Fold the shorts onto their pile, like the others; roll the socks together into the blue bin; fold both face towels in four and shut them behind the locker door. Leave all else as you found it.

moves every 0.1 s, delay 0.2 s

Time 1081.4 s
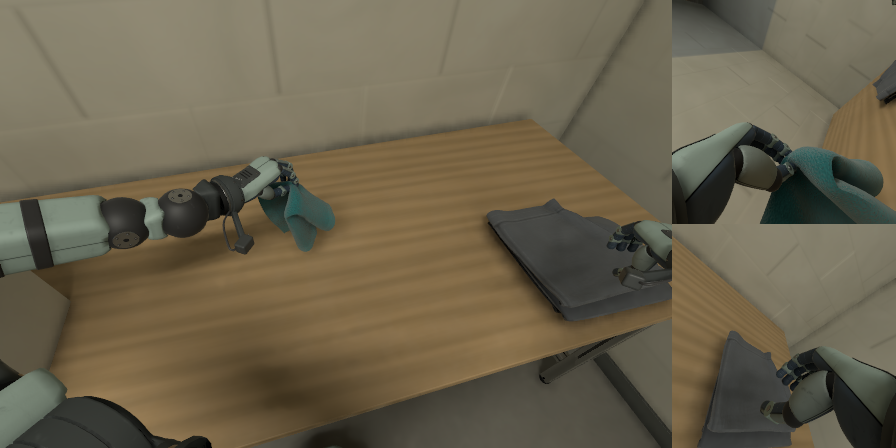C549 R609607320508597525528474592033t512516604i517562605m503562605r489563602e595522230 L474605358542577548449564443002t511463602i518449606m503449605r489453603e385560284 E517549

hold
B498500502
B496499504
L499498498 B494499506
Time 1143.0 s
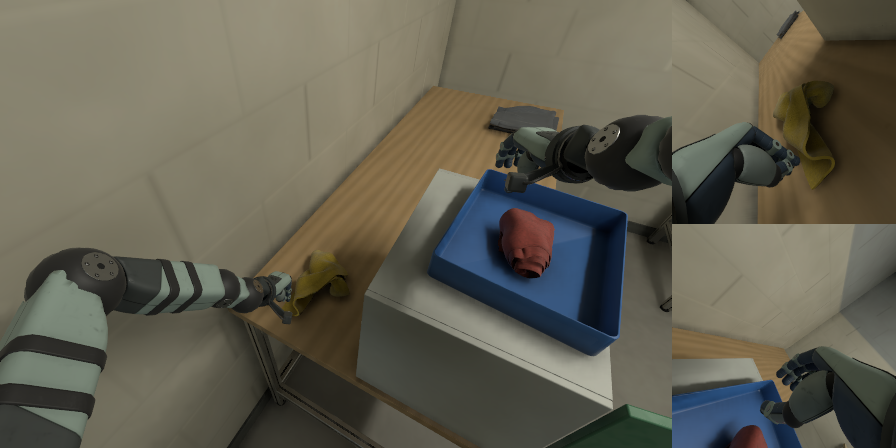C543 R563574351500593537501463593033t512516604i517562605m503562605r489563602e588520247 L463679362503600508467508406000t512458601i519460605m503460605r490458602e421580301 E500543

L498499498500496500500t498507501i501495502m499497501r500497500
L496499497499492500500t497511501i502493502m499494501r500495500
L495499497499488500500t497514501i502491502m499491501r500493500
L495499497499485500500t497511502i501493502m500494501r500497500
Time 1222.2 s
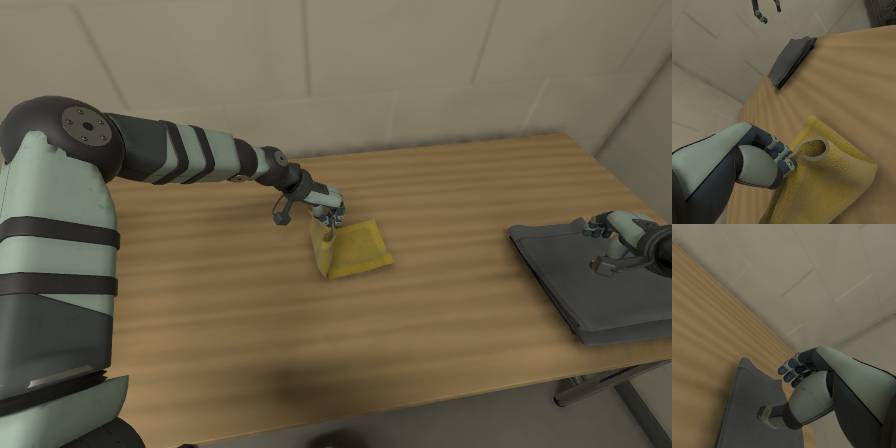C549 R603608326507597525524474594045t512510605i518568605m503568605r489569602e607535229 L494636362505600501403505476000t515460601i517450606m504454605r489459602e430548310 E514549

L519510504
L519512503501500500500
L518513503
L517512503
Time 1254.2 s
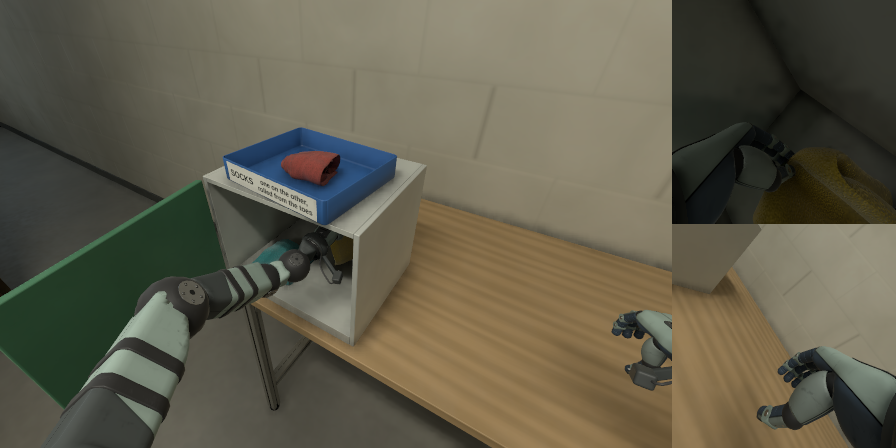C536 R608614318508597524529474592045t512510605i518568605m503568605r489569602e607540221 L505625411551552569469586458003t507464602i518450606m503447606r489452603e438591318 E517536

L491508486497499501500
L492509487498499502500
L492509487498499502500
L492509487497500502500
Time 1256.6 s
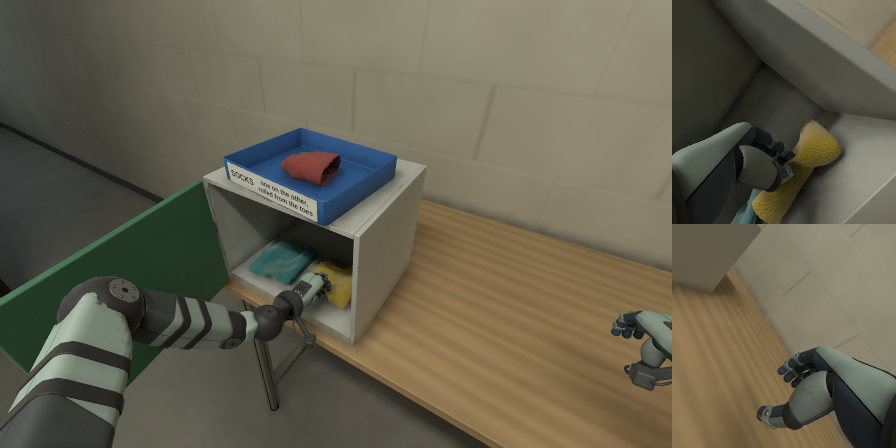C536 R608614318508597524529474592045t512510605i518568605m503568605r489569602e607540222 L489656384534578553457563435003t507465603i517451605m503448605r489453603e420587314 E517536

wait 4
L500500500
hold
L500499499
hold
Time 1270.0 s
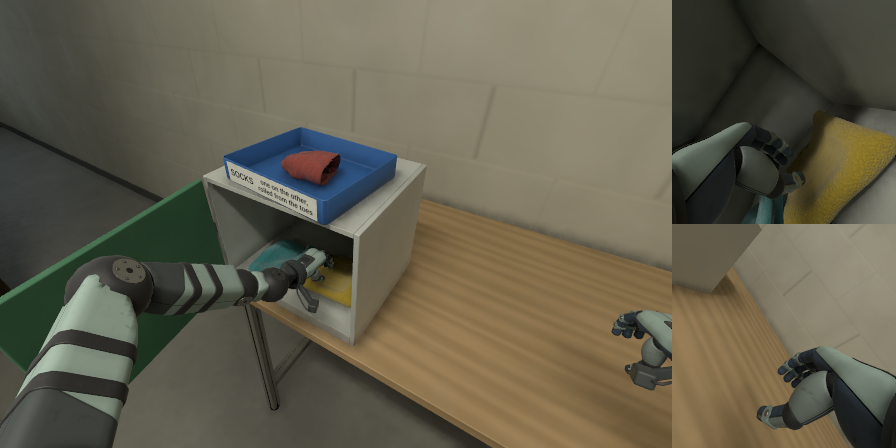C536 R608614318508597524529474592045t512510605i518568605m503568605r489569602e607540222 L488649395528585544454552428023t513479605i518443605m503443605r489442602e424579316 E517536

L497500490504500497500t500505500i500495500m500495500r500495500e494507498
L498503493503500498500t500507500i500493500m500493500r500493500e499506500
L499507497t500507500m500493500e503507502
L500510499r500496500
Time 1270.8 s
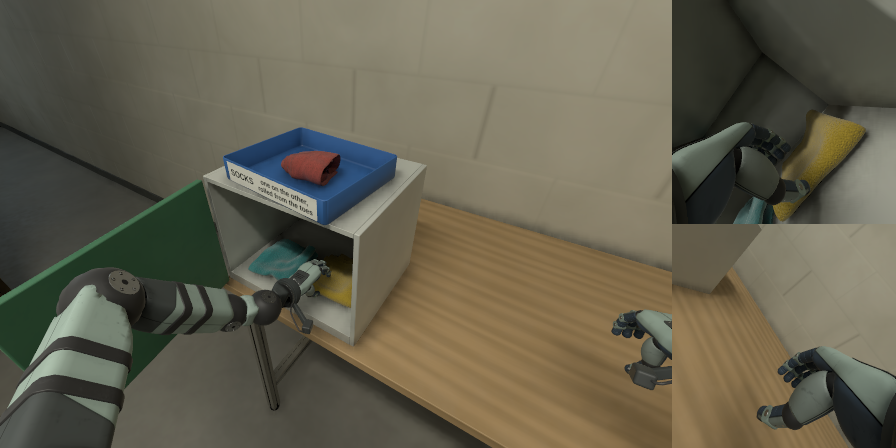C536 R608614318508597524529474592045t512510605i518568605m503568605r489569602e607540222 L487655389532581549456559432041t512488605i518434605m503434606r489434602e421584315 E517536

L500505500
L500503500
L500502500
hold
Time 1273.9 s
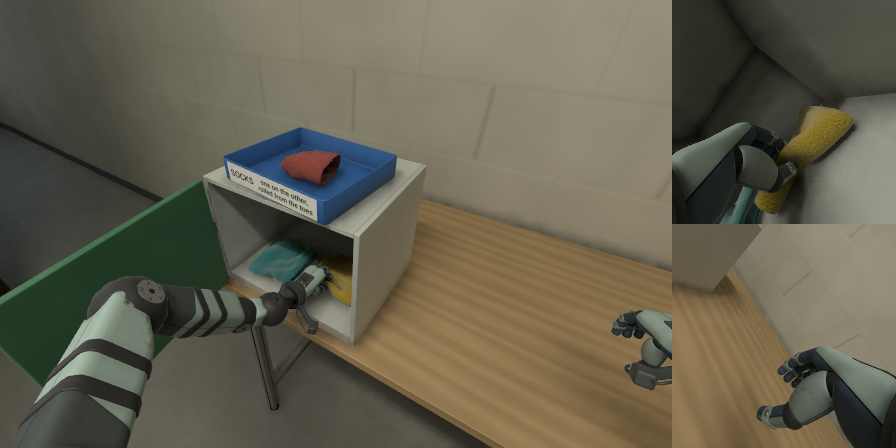C536 R608614318508597524529474592045t512510605i518568605m503568605r489569602e607540222 L489660393532581549456559432004t515464602i521448605m503447604r489449603e426589316 E517536

hold
hold
Lt504471483i497522491m500510496r500503500
hold
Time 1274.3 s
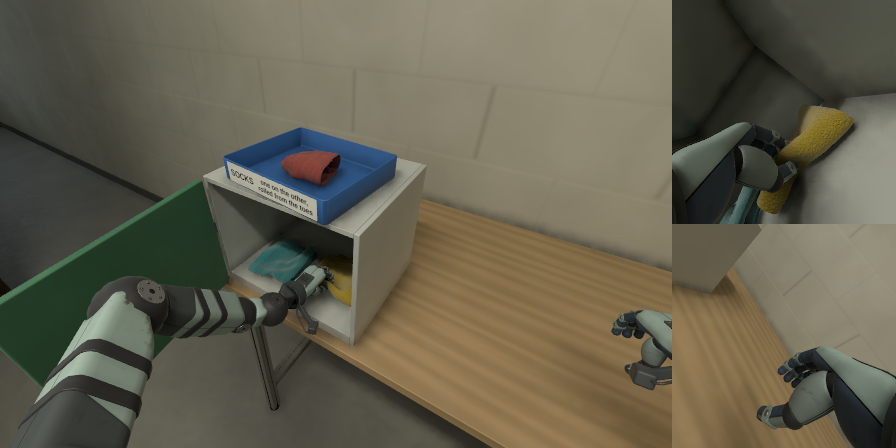C536 R608614318508597524529474592045t512510605i518568605m503568605r489569602e607540222 L489660393532581549456559432004t514464602i520448605m504448604r490450602e427589316 E517536

Lt505471482i499523490
Lm501511496
L499499500r500503499
L499496500
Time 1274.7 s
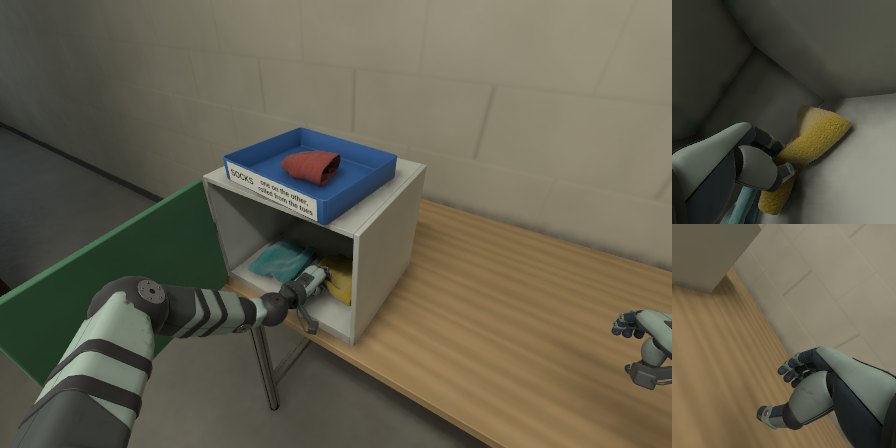C536 R608614319508597524529474592045t512510605i518568605m503568605r489569602e607540222 L489660393532581549456559432004t511464602i515448605m503448604r489451603e427589316 E517536

L500492500t505470481
L501489500
L501488500
L501489501
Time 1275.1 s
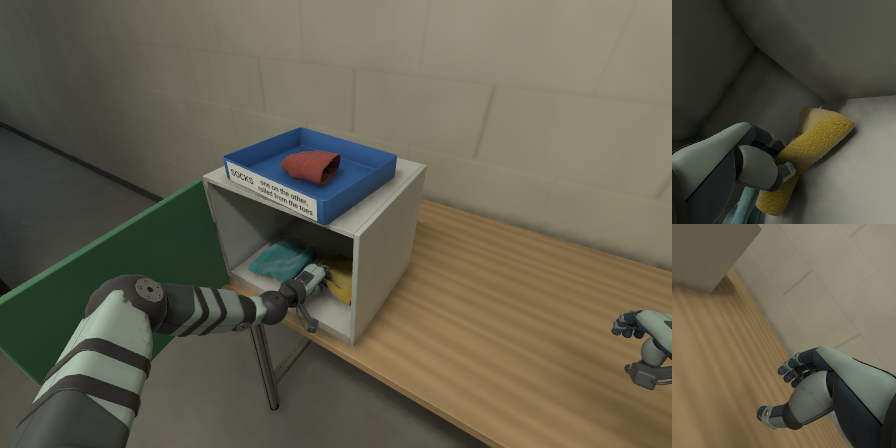C536 R608614318508597524529474592045t512510605i518568605m503568605r489569602e607540222 L489658393532581549456559432004t513464602i517448606m504448605r489452603e426588316 E517536

L502492504
L508495513
L513498520
L510500514
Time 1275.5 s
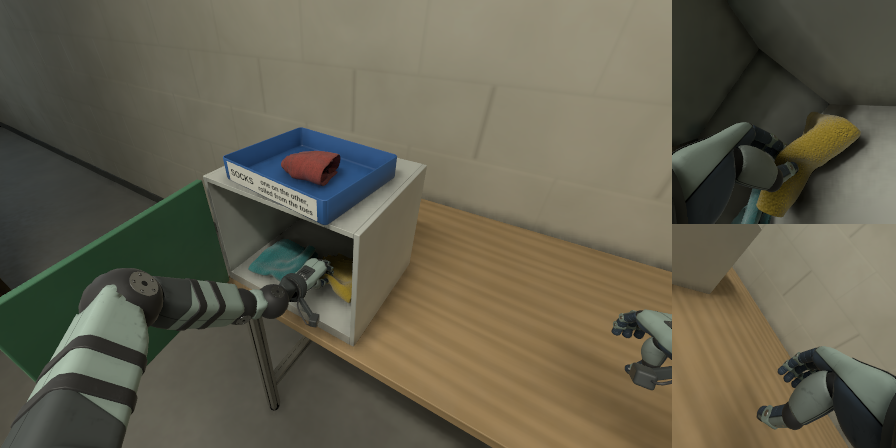C536 R608614318508597524529474592045t512510605i518568605m503568605r489569602e607540222 L490654394532581549456559432004t513464602i517448606m504448605r489452603e426585316 E517536

hold
hold
hold
hold
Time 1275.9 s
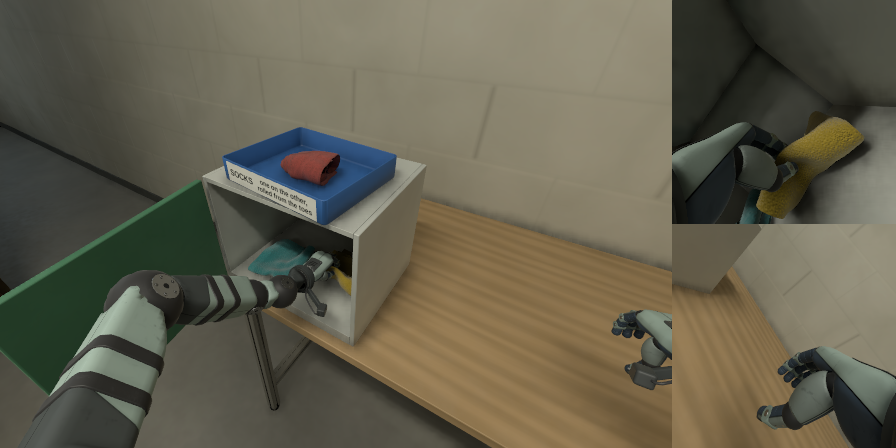C536 R608614318508597524529474592045t512510605i518568605m503568605r489569602e607540221 L494654400532581549456559432004t513464602i517448606m504448605r489452603e431587317 E517536

L500500499
hold
hold
hold
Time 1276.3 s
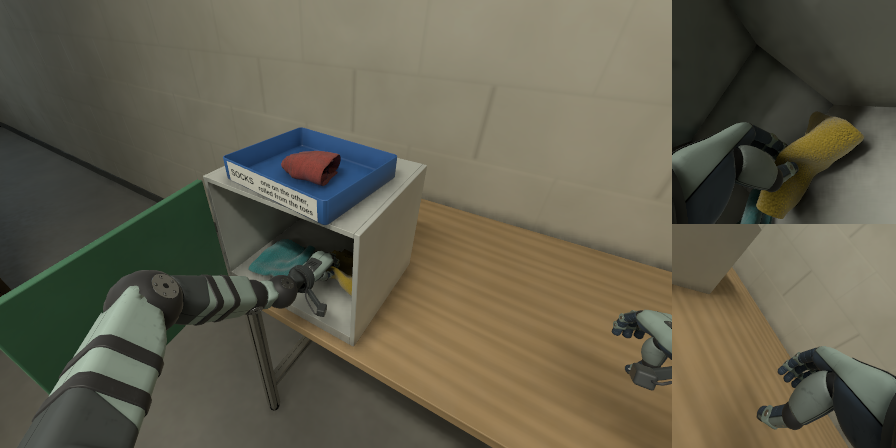C536 R608614318508597524529474592045t512510605i518568605m503568605r489569602e607540222 L494654400532581549456559432004t513464602i517448606m504448605r489452603e432587317 E517536

L498499498
L498500497
L498502497
L497503496
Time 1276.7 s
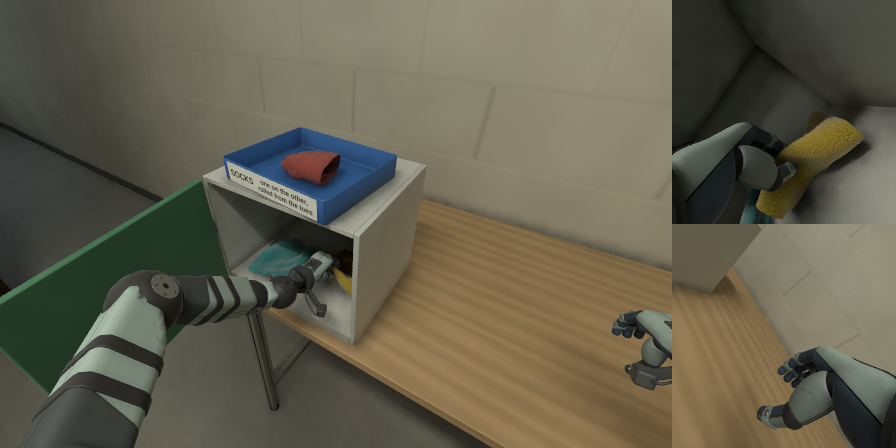C536 R608614318508597524529474592045t512510605i518568605m503568605r489569602e607540222 L493655400532581549456559432004t513464602i517448606m504448605r489452603e431587317 E517536

L497503495
L497503495
L497504496
L498505497
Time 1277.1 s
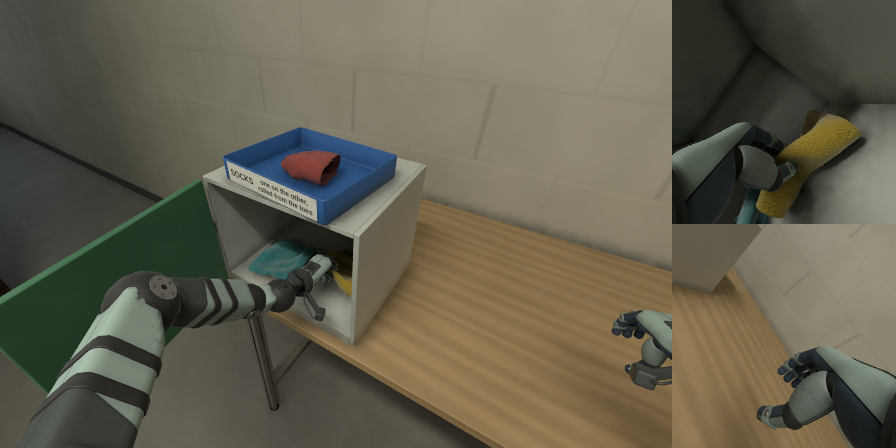C536 R608614318508597524529474592045t512510605i518568605m503568605r489569602e607540221 L493656398532581549456559432004t513464602i517448606m504448605r489452603e431588317 E517536

L498505497
L499504498
L499503498
L499502499
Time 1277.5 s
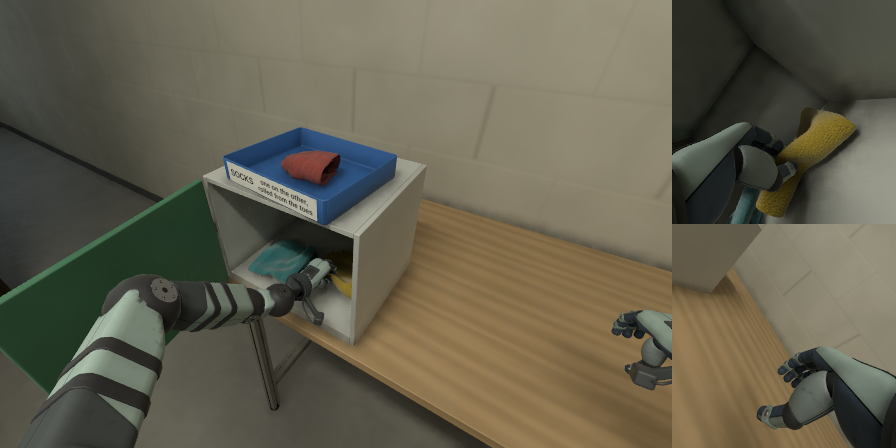C536 R608614318508597524529474592045t512510605i518568605m503568605r489569602e607540222 L492658397532581549456559432004t513464602i517448606m504448605r489452603e430589317 E517536

L499501499
hold
hold
Lt505470482
Lt503478489i499519493m500509497r500501500
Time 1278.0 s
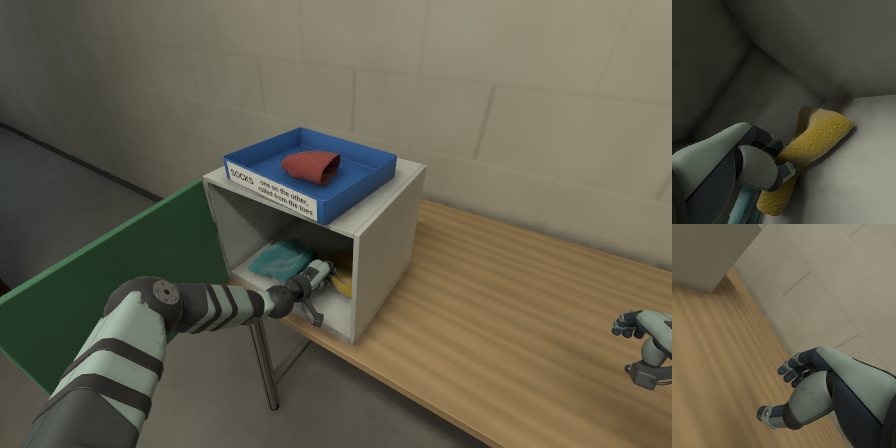C536 R608614318508597524529474592045t512510605i518568605m503568605r489569602e607540222 L492659397532581549456559432004t513464602i517448606m504448605r489452603e431590317 E517536

Lt501495498i500509497m499504499r500498500
L499499498t500508502i501501500m499500500r500495500
L499498497m500501500r501497499
L498497497t500510501i501498499m500498499r501494499
L498497497t500505500i500500499m500500499r500499500
L498497497t500507500i500497500m500496500r500496500
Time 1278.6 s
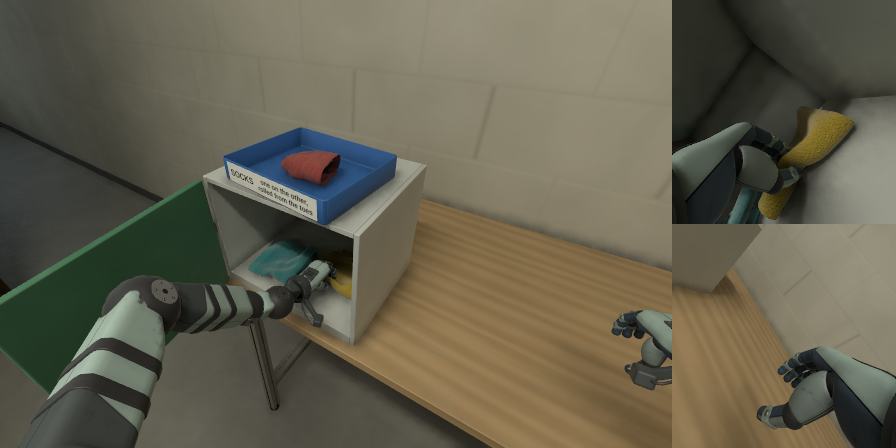C536 R608614318508597524529474592045t512510605i518568605m503568605r489569602e607540222 L492659397532581549456559432012t513472605i518448606m503448605r489449602e430590317 E517536

L498497497t500502500i500498500m500498500r500499500
L498497497t500503500i500495500m500495500r500495500
L498497497t500500499i500498500m500498500r500498500
L498497497t500503500i500495500m500495500r500495500
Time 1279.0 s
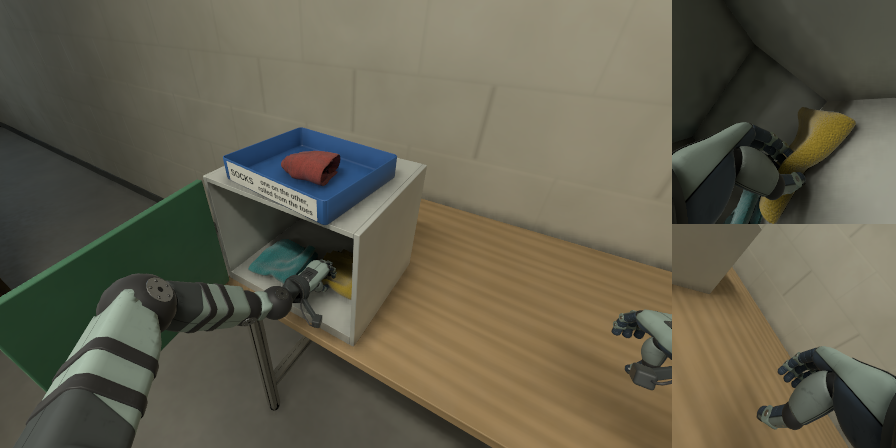C536 R608614318508597524529474592045t512510605i518568605m503568605r489569602e607540222 L491658396532581549456559432020t513478605i518445605m503445605r490445602e429589317 E517536

L498497497t500501500i500498500m500498500r500498500
L498497497t500504500i500495500m500496500r500495500
L498498497t500502500i500498500m500499500r500498500
L498498497t500505500i500495500m500495500r500495500
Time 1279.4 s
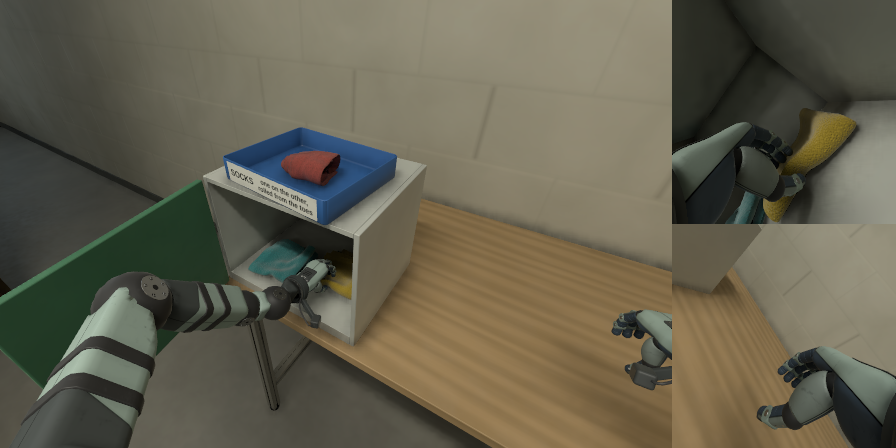C536 R608614318508597524529474592045t512510605i518568605m503568605r489569602e607540222 L490657395532581549456559432026t512480604i518441605m503441605r490441602e428587317 E517536

L498497497t500502500i500499500m500498500r500499500
L498497497t500505500i500496500m500495500r500496500e496502499
L498498497t500507500i500494500m500494500r500494500
L499499497t500509500i500491500m500492500r500491500
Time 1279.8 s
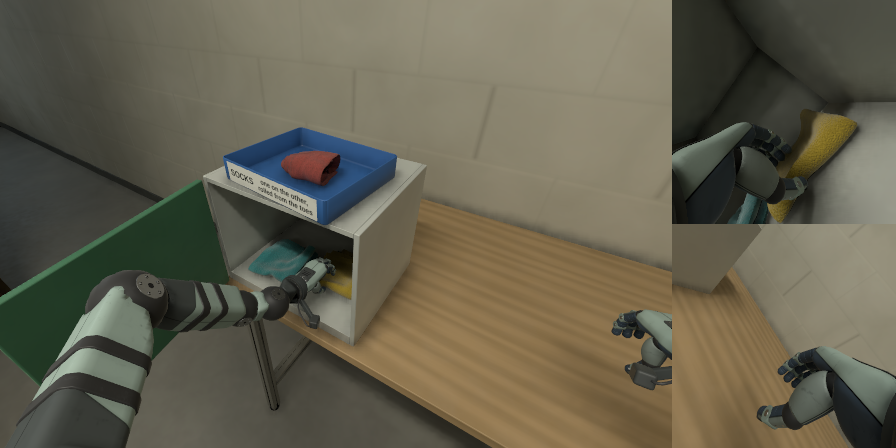C536 R608614318508597524529474592045t512510605i518568605m503568605r489569602e607540222 L490656394532581549456559432034t512484604i518437605m503437605r489437602e427586316 E517536

hold
L499499499m500496500
hold
hold
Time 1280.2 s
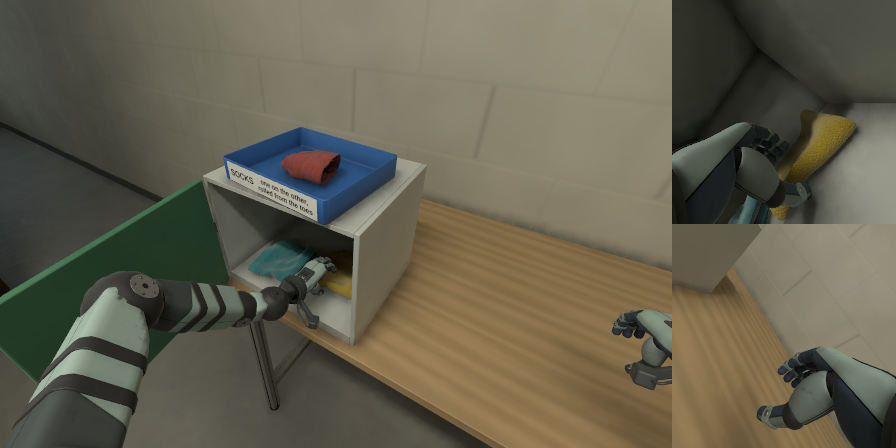C536 R608613318508597524529474592045t512510605i518568605m503568605r489569602e607540222 L490656394532581549456559432051t512492604i518429605m503429605r489428602e426587316 E517536

hold
L499497499
L499494498
L499491496
L498488495
L496485494
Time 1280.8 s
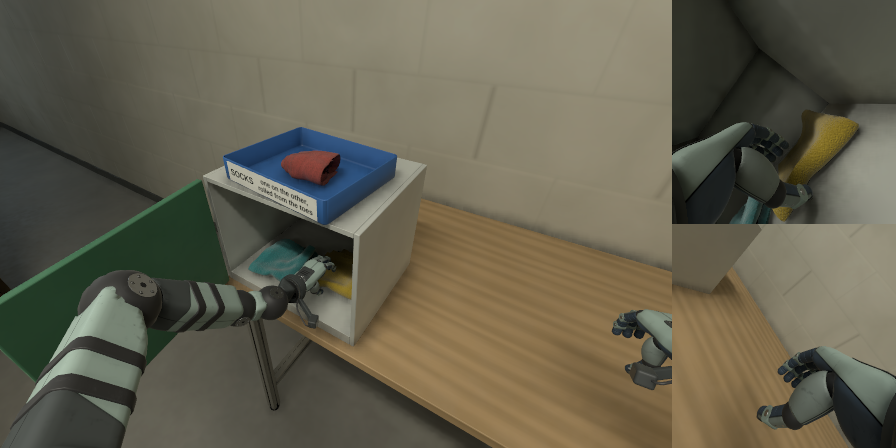C536 R608613318508597524529474592045t512510605i518568605m503568605r489569602e607540221 L489655394532581549456559432052t512493604i518428605m503428605r489428602e425586316 E517536

L494483491
L492482487500499500500
L491481482
L490480476500499500500
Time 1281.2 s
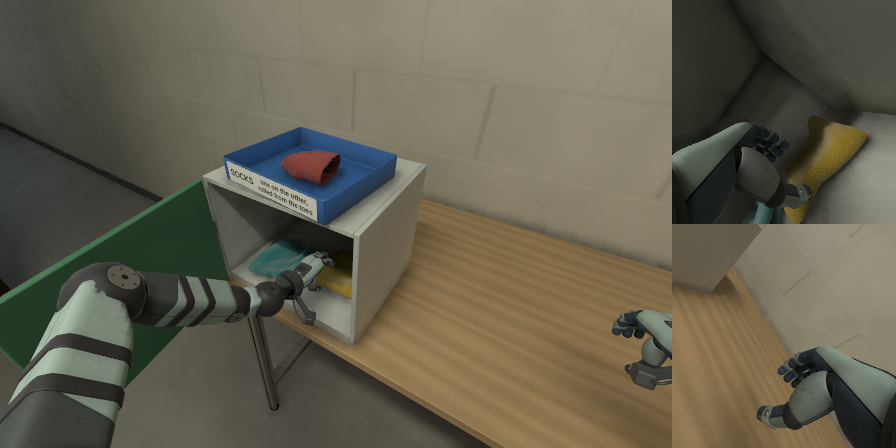C536 R608613318508597524529474592045t512510605i518568605m503568605r489569602e607540221 L488649391532581549456559432052t512493604i518428605m503428605r489428602e421581314 E517536

L489479472500498500500
L488479471500498500500
L488478471500499500500
L488479473499499500500e474492481
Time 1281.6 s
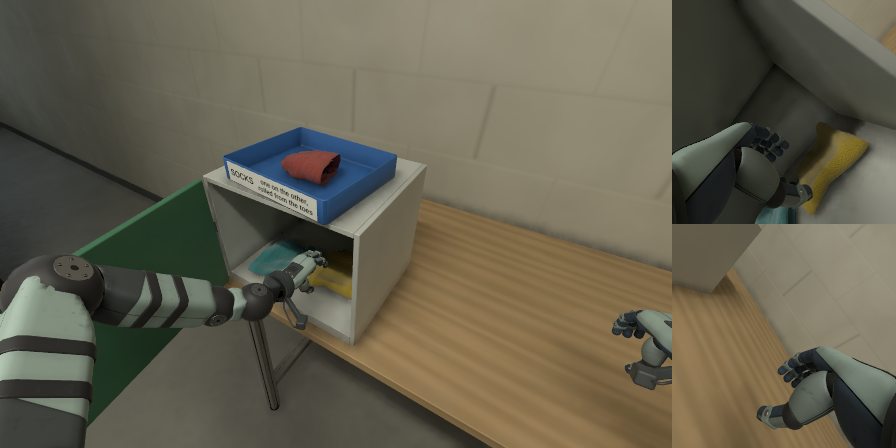C536 R608613318508597524529474592045t512510605i518568605m503568605r489569602e607540222 L484641382531581550458559431052t512493604i518428605m503428605r489428602e412573310 E517536

L489479474499498500500
L489479475499498501500
L489480476499498501500
L489481478499498501500
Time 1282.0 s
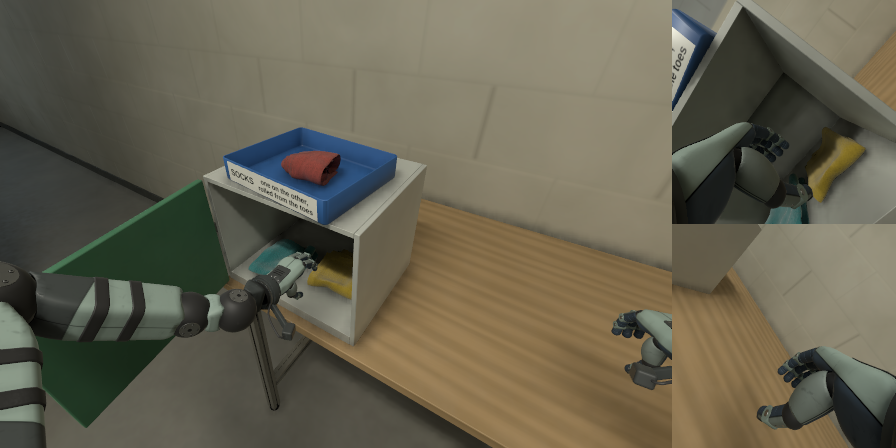C536 R608614319508597524529474592045t512510605i518568605m503568605r489569602e607540222 L479632370530581550459558430052t512493604i518428605m503428605r489428602e400569302 E517536

L491483480499498501500
L493487484499498500500
L495491488499499500500
L497495494
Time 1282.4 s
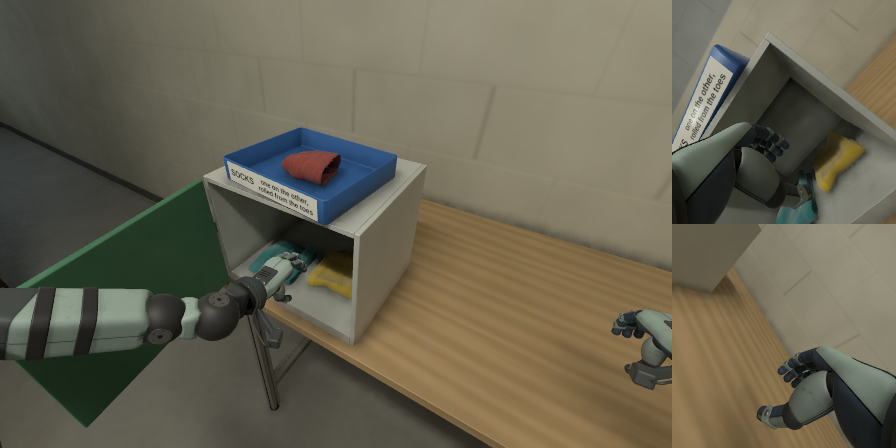C536 R608614319508597524529474592045t512510605i518568605m503568605r489569602e607540222 L474624361527582550460557428052t512493604i518428605m503428605r489428602e391567293 E517536

hold
L500499499
hold
L500500500i500501500m500501500
L500503504499500501500
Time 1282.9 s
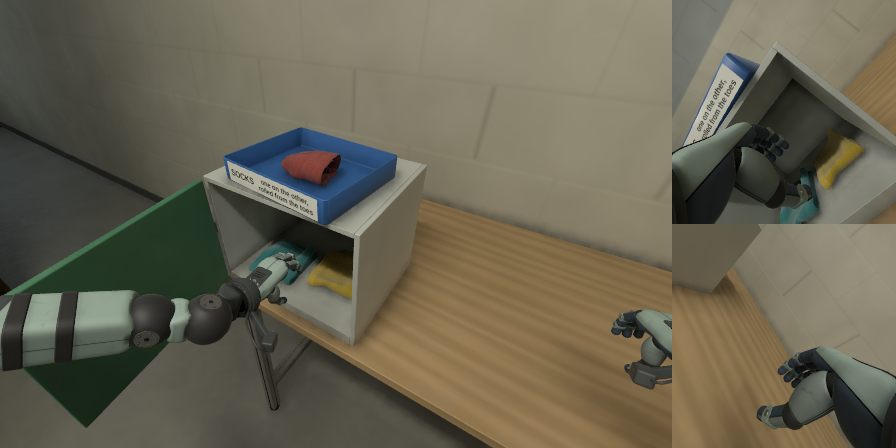C536 R609614319508597524529474592045t512510605i518568605m503568605r489569602e607540222 L473621358526583550461556427052t512493604i518428605m503428605r489428602e389568289 E517536

L500507508498501501500t500499500r500501500
L501511514497502501500i500501500m500501500
L501515519497502502500t500498500i500502500m500502500r500502500
L502518522496502503500t500495500i500503500m500501500r500502500
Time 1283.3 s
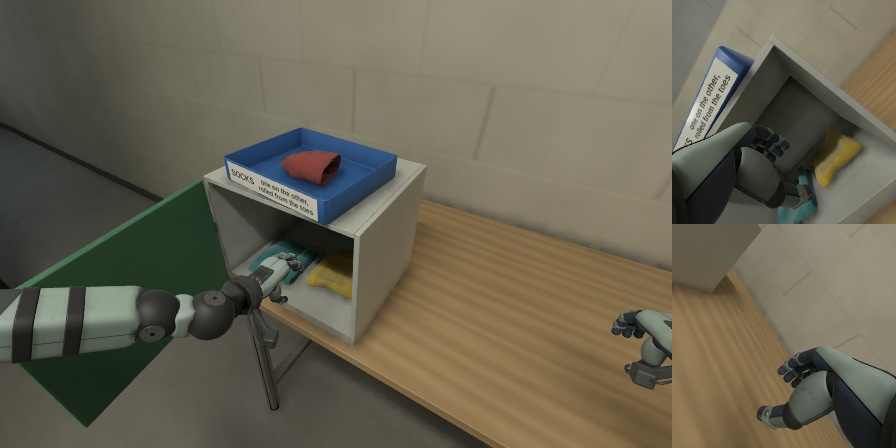C536 R609614319508597524529474592045t512510605i518568605m503568605r489569602e607540222 L473624361526584548460554426051t512493604i518429605m503429605r489428602e390567291 E517536

L503520523496502503500t501488499i500507500m500503500r500503500
L503520522496503503500t500499500i500501500m500501500
L504519522495503502500t501491500i500505500m500504500r500503500
L505518521495503502500t500503500i500499500m500502500
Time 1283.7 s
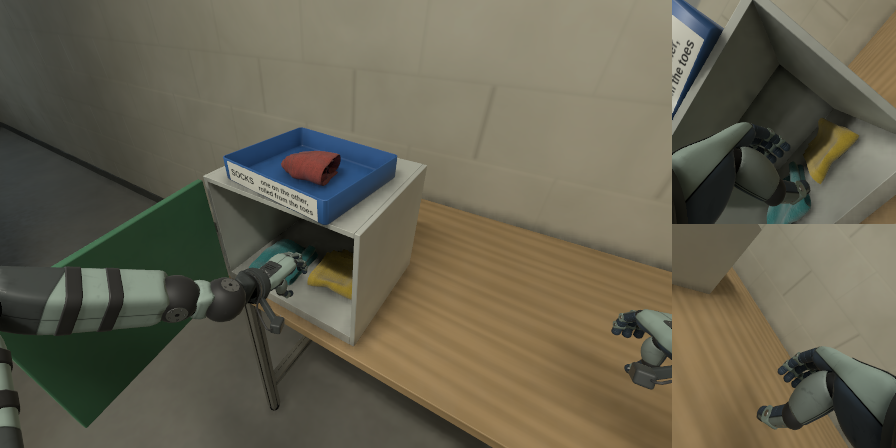C536 R608614319508597524529474592045t512510605i518568605m503568605r489569602e607540222 L474632370524588542455548425041t513486604i518434605m503431605r489431602e398565298 E517536

L506519520496502503500t500502500r500501500
L507519521495501503500
L509518521494500504500
L510518521494500504500e529510517
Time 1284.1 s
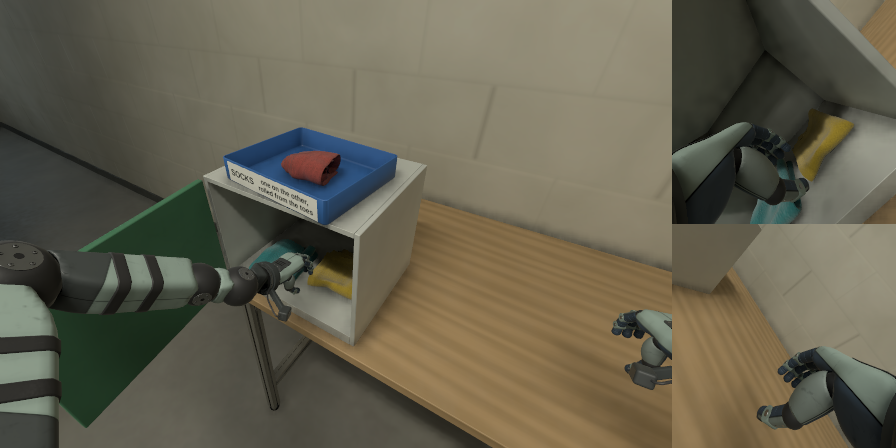C536 R608614319508597524529474592045t512510605i518568605m503568605r489569602e607540222 L477641380522592534450540423040t513486604i518434605m503433605r490433602e408565306 E517536

L510517520495500504500e529513516
L508516517495500504500e527512513
L506515512495500504500
L503513506496500502500
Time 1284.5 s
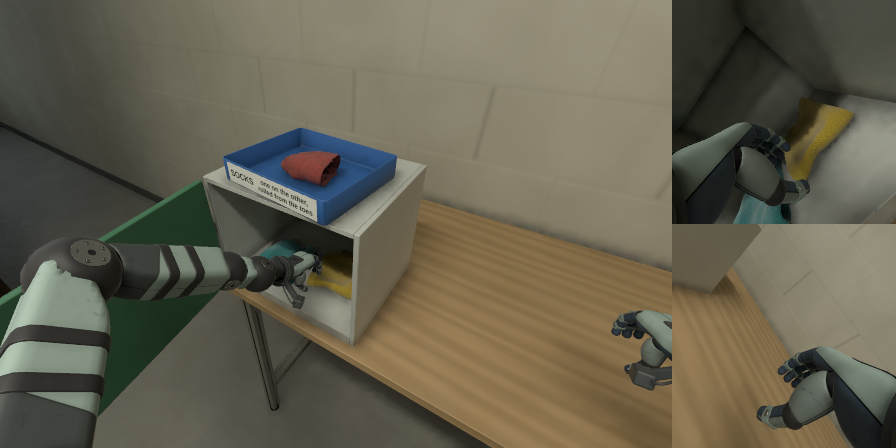C536 R608614318508597524529474592045t512510605i518568605m503568605r489569602e607540222 L481650389516595525448530420042t513487604i518433605m503433605r490433602e420569313 E517536

L501512501498500501500
L499510500
L499509499
L499507500
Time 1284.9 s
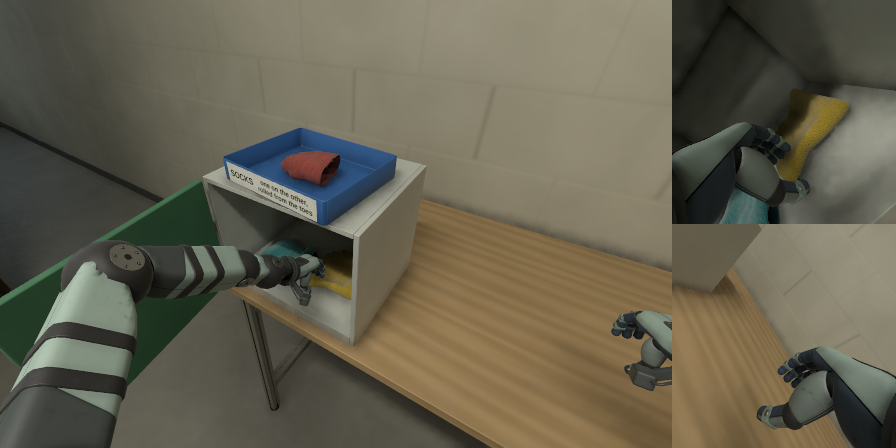C536 R608614318508597524529474592045t512510605i518568605m503568605r489569602e607540222 L482656391513597520447524419042t513487604i518433605m503433605r490433602e426573316 E517536

L499506499
L500504499
L500502499
hold
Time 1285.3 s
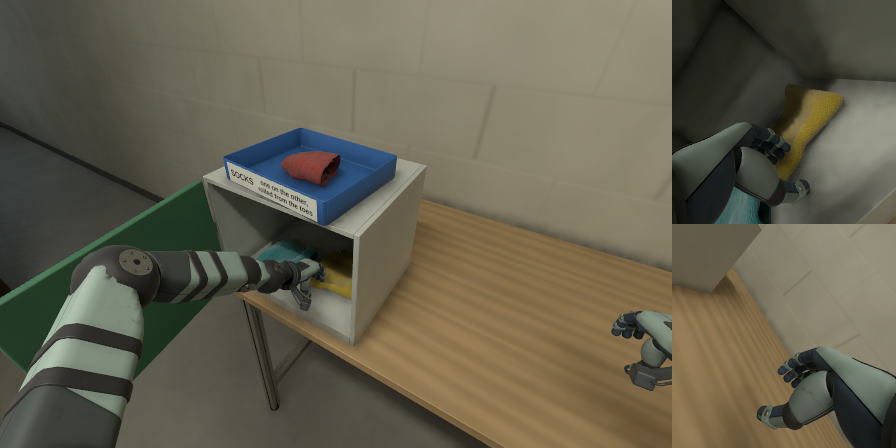C536 R608614318508597524529474592045t512510605i518568605m503568605r489569602e607540222 L482659391513597520447524419042t513487604i518433605m503433605r490433602e428576316 E517536

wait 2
L500499500
L501499501
L502500501
L502500502
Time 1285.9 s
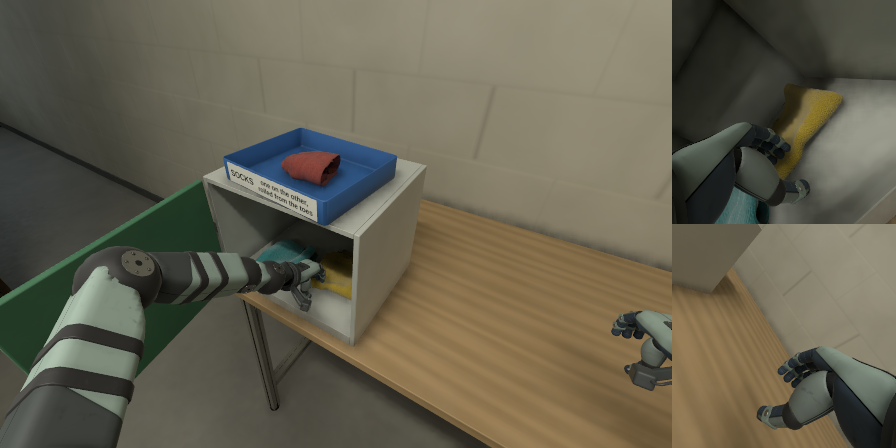C536 R608614318508597524529474592045t512510605i518568605m503568605r489569602e607540222 L482660392513597521447524419042t513487604i518433605m503433605r490433602e428576316 E517536

L503499502
L503499503
L503499503
L502499502
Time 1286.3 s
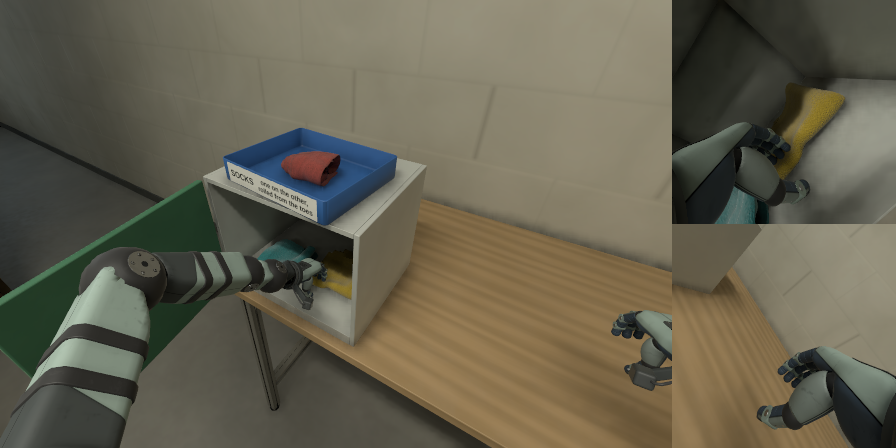C536 R608614318508597524529474592045t512510605i518568605m503568605r489569602e607540222 L483660393513597520447524419041t513487604i518433605m503433605r490433602e430577317 E517536

L502499502
hold
hold
hold
